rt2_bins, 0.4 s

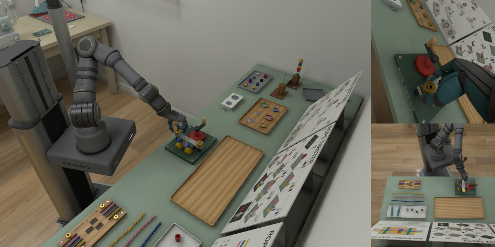R 407 100 66, 1 1 -100, 100 9 1, 21, tips 12 16 104, 13 63 105, 6 37 62. Base. Camera 629 -724 826, -17 74 -65, 97 23 0

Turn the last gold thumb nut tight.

0 139 136 127 128 128 128 213 128 128 128 128 128 128 128 128 128 128 128 128
